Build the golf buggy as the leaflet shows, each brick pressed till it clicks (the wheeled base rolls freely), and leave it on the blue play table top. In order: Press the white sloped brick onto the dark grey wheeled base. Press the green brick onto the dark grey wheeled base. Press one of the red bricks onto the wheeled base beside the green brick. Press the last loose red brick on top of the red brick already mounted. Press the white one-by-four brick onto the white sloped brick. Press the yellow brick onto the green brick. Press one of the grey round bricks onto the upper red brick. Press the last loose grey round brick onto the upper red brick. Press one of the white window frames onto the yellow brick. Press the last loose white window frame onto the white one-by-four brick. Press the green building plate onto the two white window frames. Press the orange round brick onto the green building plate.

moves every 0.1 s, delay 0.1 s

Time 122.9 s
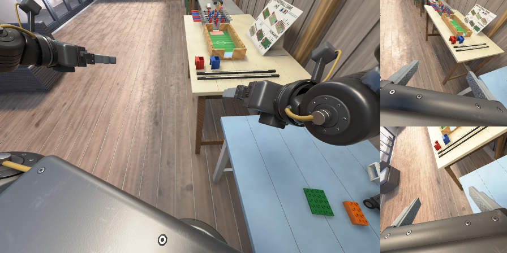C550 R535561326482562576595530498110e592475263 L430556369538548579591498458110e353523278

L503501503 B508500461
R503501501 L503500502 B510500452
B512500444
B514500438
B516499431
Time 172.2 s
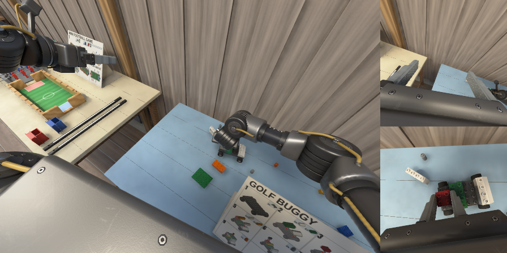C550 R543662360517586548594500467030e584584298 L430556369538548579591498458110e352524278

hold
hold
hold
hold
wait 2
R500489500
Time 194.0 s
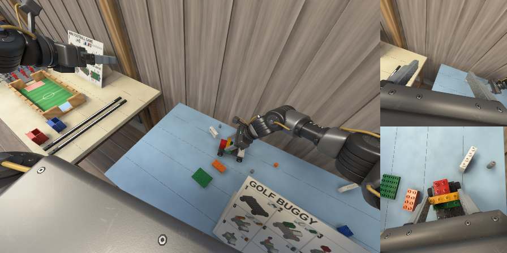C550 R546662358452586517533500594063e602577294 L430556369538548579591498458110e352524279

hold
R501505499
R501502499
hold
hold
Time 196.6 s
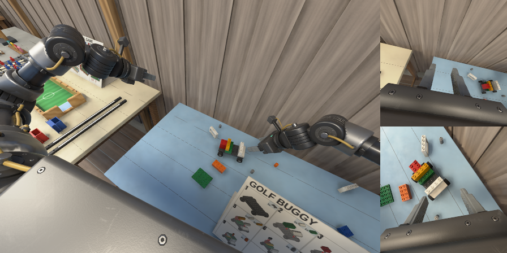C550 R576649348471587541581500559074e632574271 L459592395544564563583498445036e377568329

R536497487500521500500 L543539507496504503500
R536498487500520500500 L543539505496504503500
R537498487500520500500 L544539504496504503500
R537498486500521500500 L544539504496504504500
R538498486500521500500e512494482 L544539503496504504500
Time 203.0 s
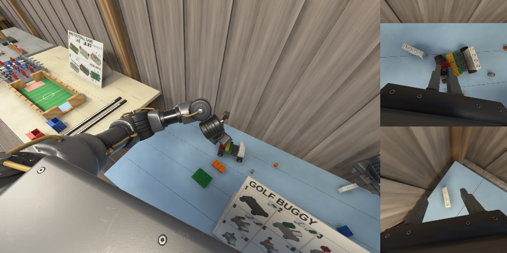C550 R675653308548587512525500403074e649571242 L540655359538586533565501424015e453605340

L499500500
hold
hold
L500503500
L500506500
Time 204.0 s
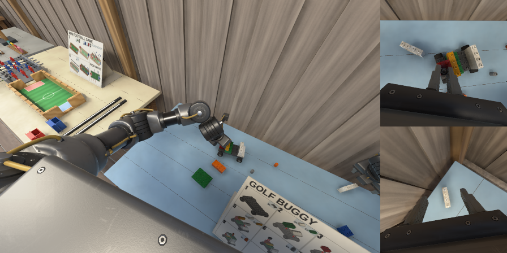C550 R675653308548587512525500403074e649572242 L540657359538586533565500424015e452606339

hold
hold
L500504500
L500506500
L500506500
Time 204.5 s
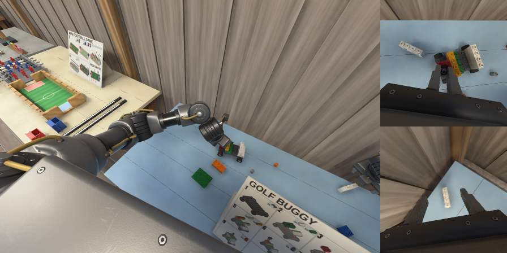C550 R675653308548587512525500403074e649572242 L540658359538586533565500424015e451606339

hold
L499503500
L499502500
hold
hold
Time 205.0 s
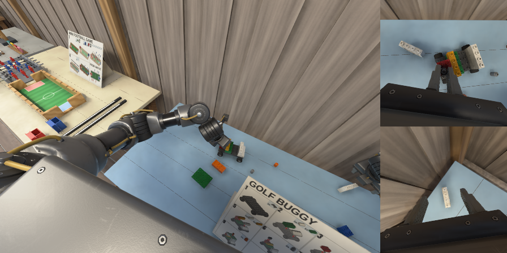C550 R675653308548587512525500403074e649572242 L540658359538586533565500424015e451606339

hold
L500502500500500500514
L500502500500500500511
hold
hold
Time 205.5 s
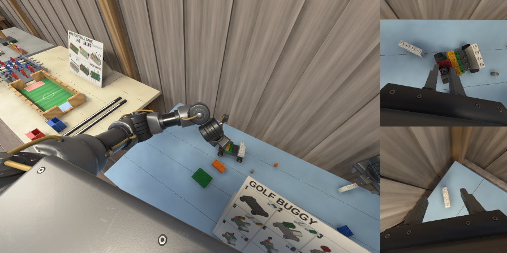C550 R675653308548587512525500403074e649572242 L540658359538586533565501424023e451607339

L500499500
hold
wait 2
L500487500500500500510
L502474497e511477514
L514471483499499501500e526465519
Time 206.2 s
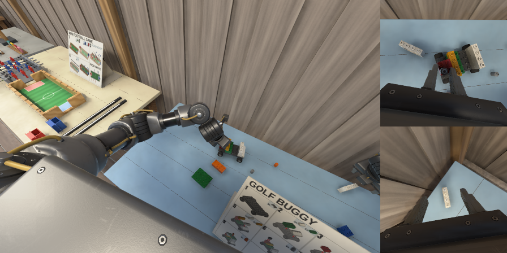C550 R675653308548587512525500403074e649572242 L540657358538586533565500424028e451606339

R500500500500501500500 L525479467499498501500e542462515
L530490454499497501500e551466507
L527500452499497502500e551471500
L530514459499497501500e549477494
L537526471e545488487
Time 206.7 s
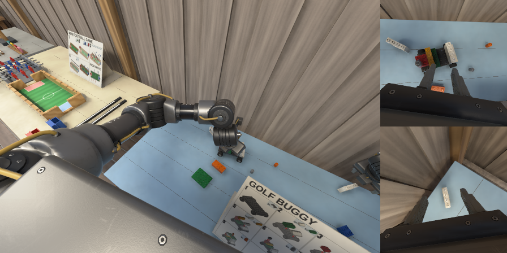C550 R675653308548587512524500403074e649572243 L550649343536587533567500426036e470590345

L543532483500500500500
L546531488500502500500
L538527485500503499500
L528520482500503499500
L513511482500503499500
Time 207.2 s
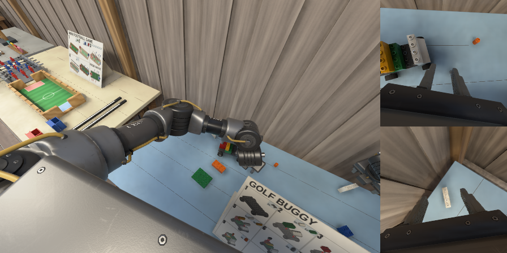C550 R675653308548587512524500403074e649572242 L570663333536587533567501426036e489590335

L504504486
L499501493500501499500
hold
L500500500
hold
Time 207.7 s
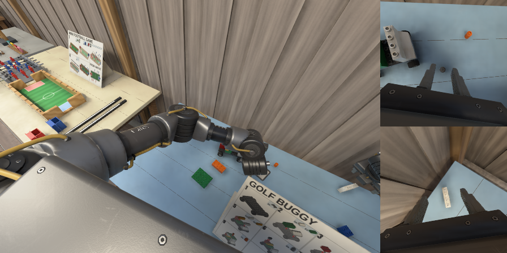C550 R675653308548587512524500403074e649572243 L574666327538587532565500424036e492592332

hold
L502511501
L504522503
L503524503
L501517501
L500509500
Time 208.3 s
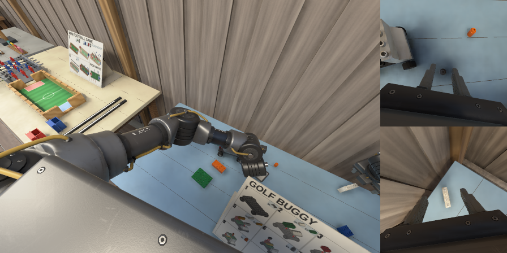C550 R675653308548587512524500403074e649572243 L575671328537587532565500424036e492594331

hold
L500500500
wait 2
L500500500501501500464
hold
L500499500500500500500
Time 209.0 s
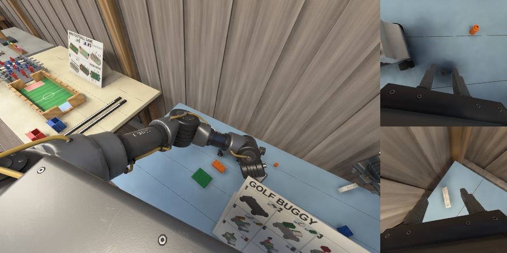C550 R675653308548587512524500403074e649572243 L575675328538587532565500424036e492595330

hold
hold
hold
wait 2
L499488499
L499476502500499500500
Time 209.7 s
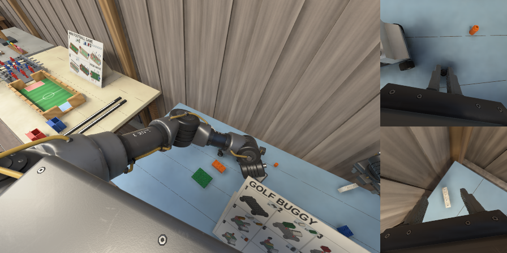C550 R675653308548587512524500403074e649572243 L575674328538587532565500424014e492595330

L499468519500494500500
L497467537500489500500
L491467548500486500500
R500500500 L485470549500486500500
L478473548500486500500
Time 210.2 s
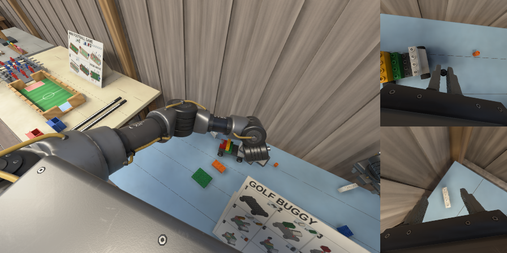C550 R675653308548587512524500403074e649572243 L573659342533587537575500434014e491588335

L471477547500485501500
L464481542500485501500
L458485537501486500500
L456492527501487500500e474489517
L458497516500489500500e478484516
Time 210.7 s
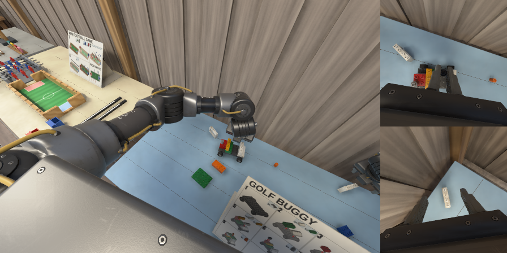C550 R675653308548587512524500403074e649572242 L556649363523586545589500454014e482582343

L466501504500491501500e485485512
L473503497499493501500e490489508
L482504495500495501500e495491505
L489503496e498493503
L496501497500499500500e501495501
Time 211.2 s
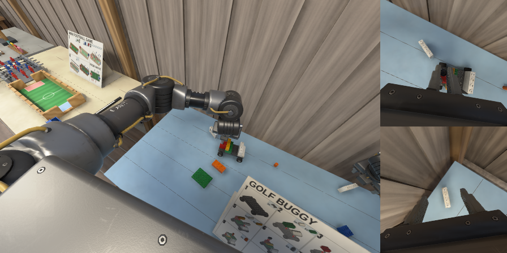C550 R675653308548587512524500403074e649572243 L542650364517586547594500466014e474576349

Le501499500
L500500499
hold
hold
L500507500e502497500
L500514500e503496500
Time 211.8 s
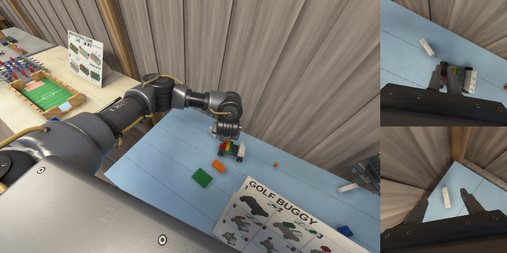C550 R675653308548587512524500403074e649572242 L541650364517587547594500467014e474575349

L500514499
L500511498
L499507498
hold
L499502500
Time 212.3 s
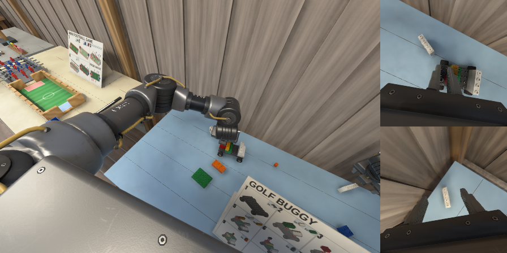C550 R675653308548587512524500403074e649572242 L541655363516587547594500467014e475576349

L500503500
hold
hold
hold
hold
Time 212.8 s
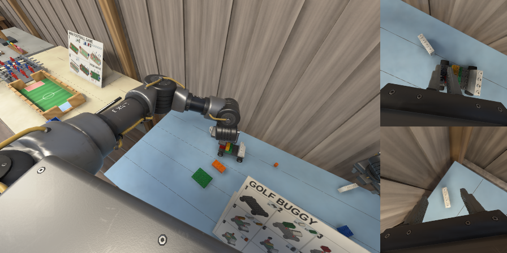C550 R675653308548587512524500403074e649572242 L541656363517587547594500467014e475576349

L500503500
L500505500
L499506500
hold
L499502500
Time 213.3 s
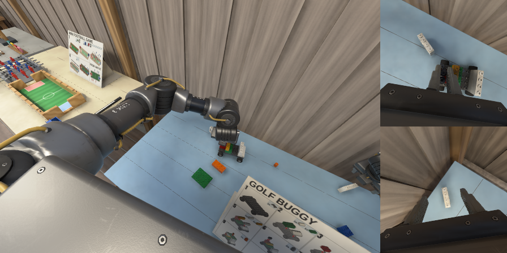C550 R675653308548587512524500403074e649572243 L541657363517586548594500467014e475577349

L500501500
hold
hold
hold
hold
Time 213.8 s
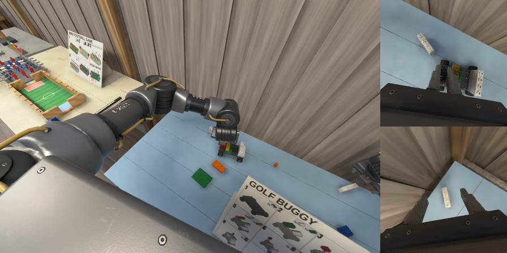C550 R675653308548587512524500403074e649572243 L541657363517586547594500467014e474577349

L499501500499500500515
L499501500499500500512
hold
hold
hold
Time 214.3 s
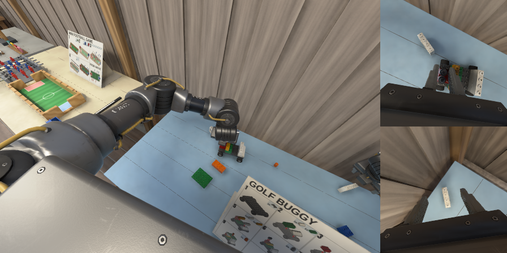C550 R675653308548587512524500403074e649572242 L541657363517587547594500467022e474577349

L500499500
hold
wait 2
L500489500501500500540
L500478501501501500540e502483504
L498475506500507500540e490477510
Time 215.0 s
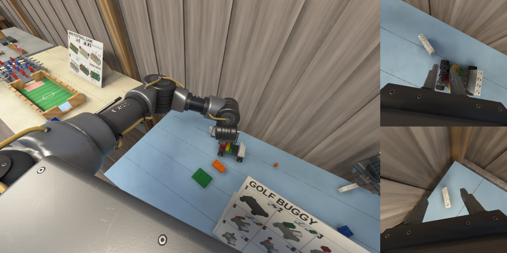C550 R675653308548587512524500403074e649572242 L541655363517587547594500466026e474576349

L495480513499514501540
L491488520500518501540
L490494523500518500500
L490502523500518499500
L491507522499519499500
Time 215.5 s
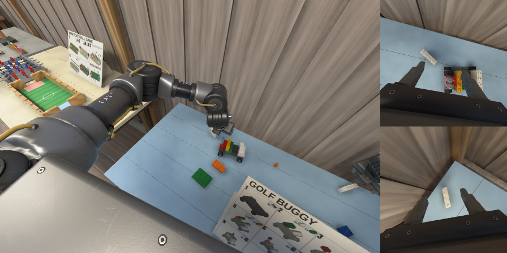C550 R675653308548587512524500403074e649572242 L538648370525587543585501447083e464568354

L491512521500519499500
L491514520500519499500
L492518518500519500500
L493519515500518500500
L494519512500515500500
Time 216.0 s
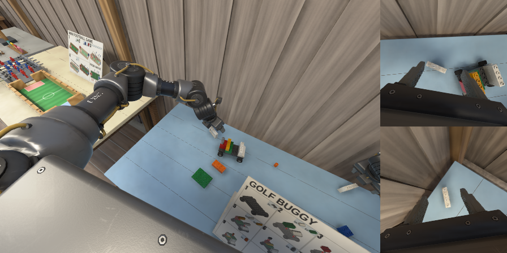C550 R675653308548587512524500403074e649572242 L534653380538587532564500423083e450569356

L496516508500512499500
L498512504500509499500
L499507502500506499500
L500503501
hold
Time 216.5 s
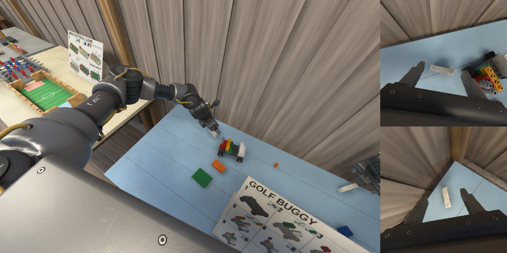C550 R675653308548587512524500403074e649572242 L533661384544587523547500412083e447572355

hold
hold
L502517501
L504532502
L504535502
L502526502
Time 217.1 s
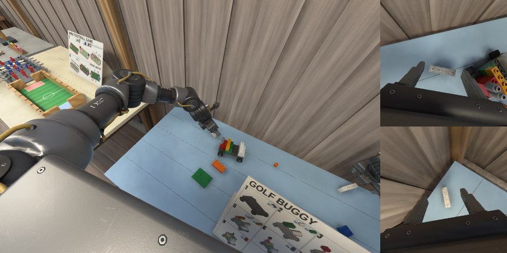C550 R675653308548587512524500403074e649572243 L533665384544587523547500411083e450577354

L500514500
hold
hold
hold
hold
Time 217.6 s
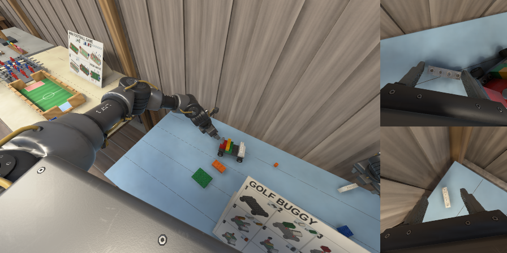C550 R675653308548587512524500403074e649572243 L534674385544587523547500411083e452581353

L500500500500500500460
L500500500500500500460
L500500500500500500460
hold
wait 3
L500499500500500500460
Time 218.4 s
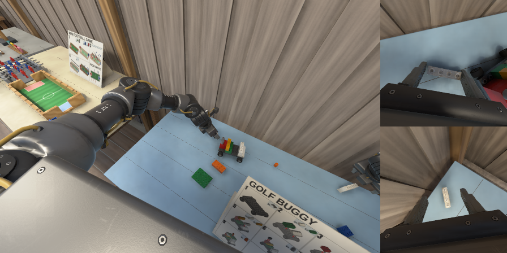C550 R675653308548587512524500403074e649572242 L534674385544587523547500411076e452581352

L500499500500500500460
L500499500500500500490
L500500500500500500490
L499500500500500500490
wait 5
L500488500
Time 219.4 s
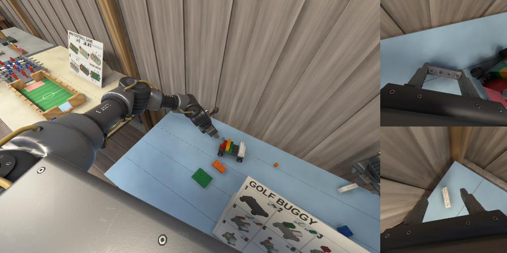C550 R675653308548587512524500403074e649572242 L534674385544587523547500411063e452581353

L501475499500501500500
L502466497500507500500
L504466492500514500500
L506466489500518500500
L508467486500519500500
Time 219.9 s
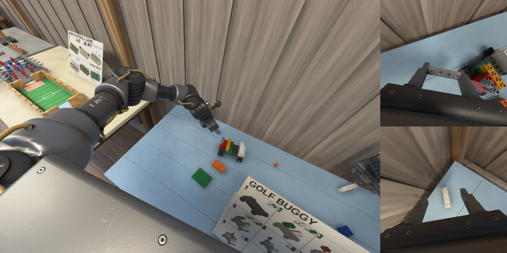C550 R675653308548587512524500403074e649572243 L535661383547586518535500407063e449573355

L510468483500519500500e502473505
L511471480499519501500
L513475476499519501500
L515481472500519500500
L516488470500519500500
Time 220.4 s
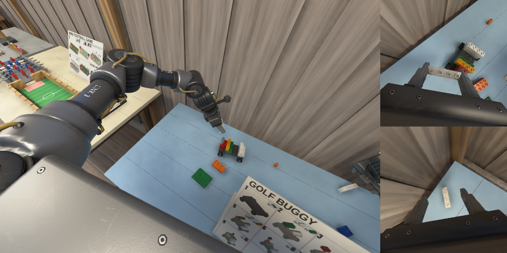C550 R675653308548587512524500403074e649572243 L540647373550587502503500400063e450561357

L517495469500519500500
L515502472499517500500
L513507476499515500500
L509510482500512500500
L506510487500509500500
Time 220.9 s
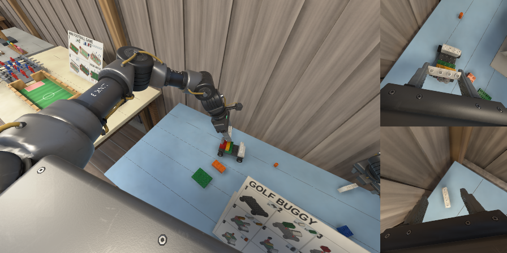C550 R675653308548587512524500403074e649572243 L548646360548587487474499403063e458559357

L503508492500505500500
L502505495500503500500
hold
L500501500500501500500
hold
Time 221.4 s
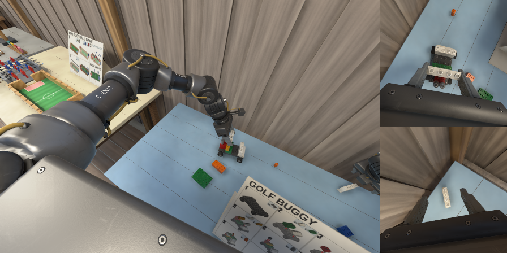C550 R675653308548587512524500403074e649572242 L549649356547587484467500406063e461561356

L500500500
hold
L500503500
L500510500
L499514500
L499513500
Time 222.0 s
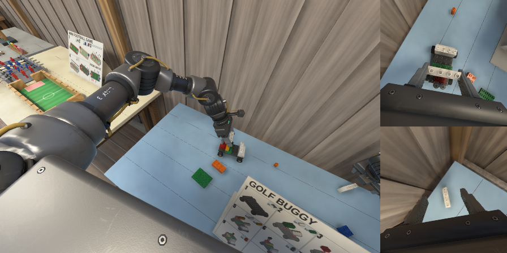C550 R675653308548587512524500403074e649572243 L549652356547587483467500406063e462562356

L500509500
L500505500
L500503500
L500503500
L500503500
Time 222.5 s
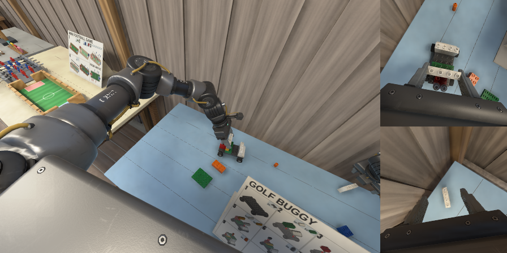C550 R675653308548587512524500403074e649572242 L549656357547587483467500406063e463565355

hold
hold
hold
L500505500
L500509500
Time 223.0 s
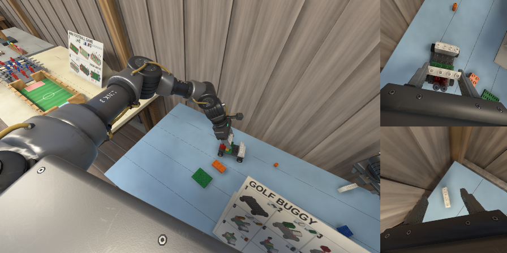C550 R675653308548587512524500403074e649572243 L549656357547587483467500406063e463566355

L499509500
L499508500
L499504500
L499502500
L499501500
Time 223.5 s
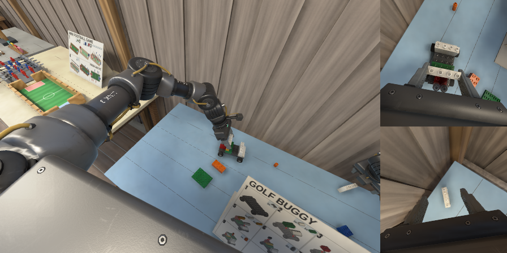C550 R675653308548587512524500403074e649572243 L549657357547586483467500406063e463566355

hold
hold
hold
hold
L500501500500500500514
L500501500500500500511
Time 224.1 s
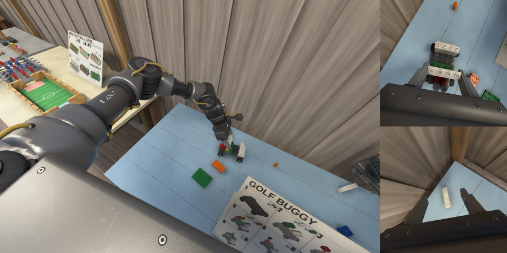C550 R675653308548587512524500403074e649572243 L549657357547587483467500406063e463566355

hold
hold
hold
hold
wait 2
R500514500500500500462 L500481500
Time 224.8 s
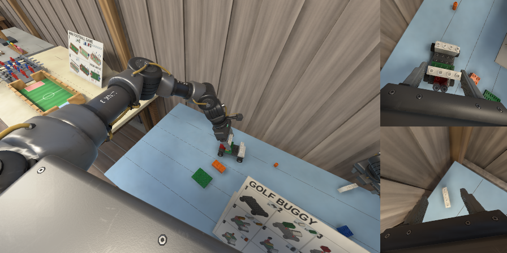C550 R675653308548587512524500403074e649572242 L549657356547587483467500406074e463566355

R500528500 L497463498500501500500
R499529500 L484461490500504501500
R500518499 L469475479500507502500
L459489472500509501500
R499501500 L456497471501510501500
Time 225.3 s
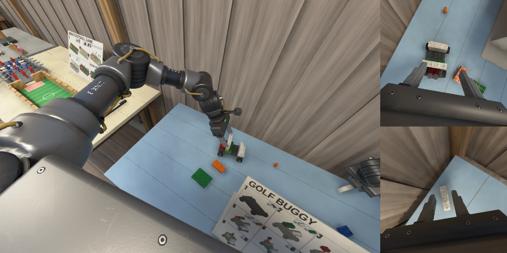C550 R675663308548587512524500403036e647576244 L541644351545587481461500408074e455557357

L455505470501511502500e468493502
L456509471500511502500
L457513471500511502500
R500500500 L457517471500510502500
L458521472501510502500
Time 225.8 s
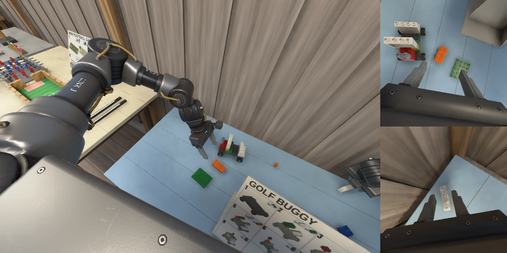C550 R675662308548587512524500403036e647576243 L520647337539589475445500416074e439555358

L461524474501510501500
L468523479501509501500
L476521483500507501500
L485516490500505501500
L491511494500503501500
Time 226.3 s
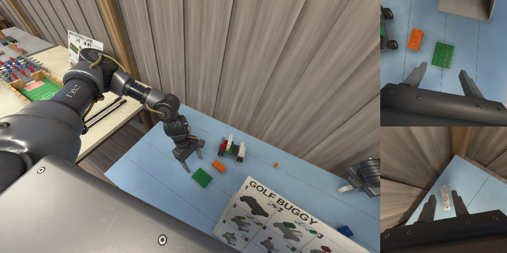C550 R675662308548587512524500403036e647577243 L504658326533590471434500425074e430561357

L496505498
hold
hold
hold
R503517501
R505532501
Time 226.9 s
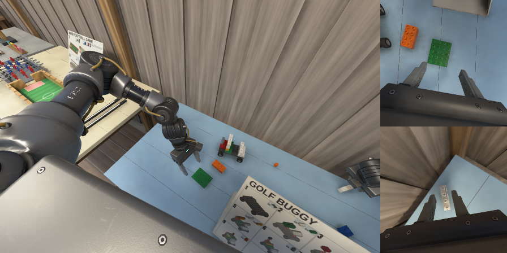C550 R675662308548587512524500403036e647577243 L502660325532590471432500426074e429563357

R504536501 L500501500
R502526500
R500514500
hold
hold
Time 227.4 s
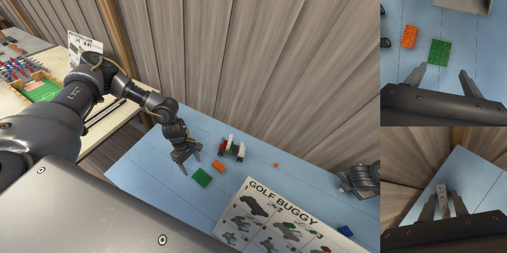C550 R676675308548587512524500403036e644583246 L502660325532590471433500426074e429563356

hold
hold
R500500500500499500464
hold
hold
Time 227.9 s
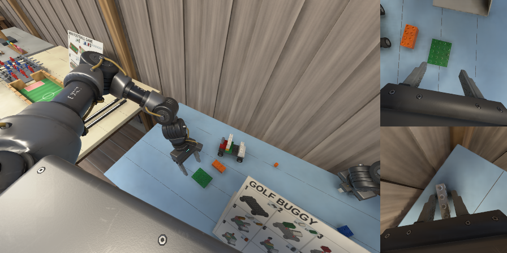C550 R676675308548587512525500403036e644583245 L502660325532590471433500426074e429563356

hold
hold
hold
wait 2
R500488500
R497476501e506485498
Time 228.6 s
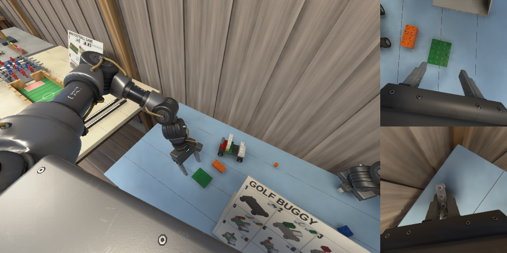C550 R676675308548587512525500403015e644583245 L502660325532590471433500426074e429563357

R483466507500495500500
R466465514500490500500
R454467520500487500500
R449472522499486500500
R447478523499486500500
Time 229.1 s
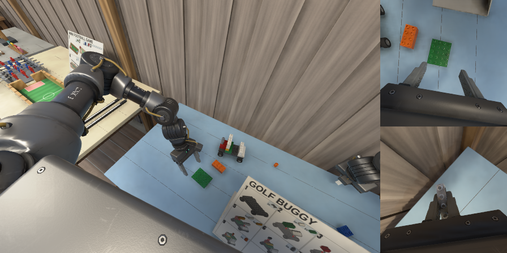C550 R663660314546586519537501407015e647576245 L502660325532590471433500426074e429563357

R446481524500486500500
R444483524500486500500e489495527
R443485524500486500500e488485533
R443487523499486500500e486477538
R443488524499486500500e482473541
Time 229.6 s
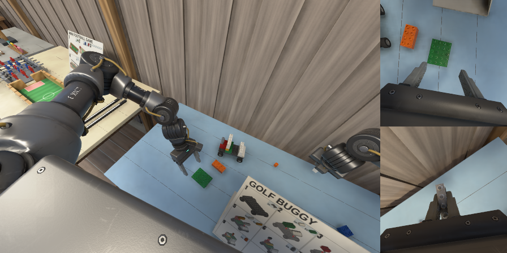C550 R636651325541586530559500419015e643573256 L502660325532590471433500426074e429563357

R444490523499486500500e478473541
R444491523500486501500e476479537
R444493522500486501500e472485535
R443494522500486501500e470486534
R443494523500486500500
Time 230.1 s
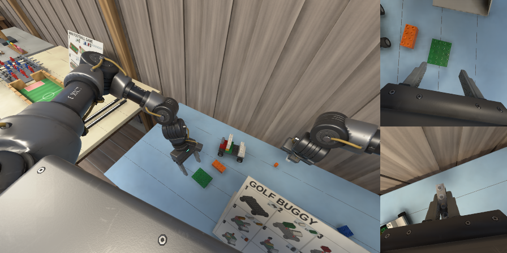C550 R607646337532587538577500436015e631561276 L502660325532590471433500426074e429563357

R443495523500486500500
R442497523500486500500
R443499522500487500500
R449500520500488500500
R456501517500489500500
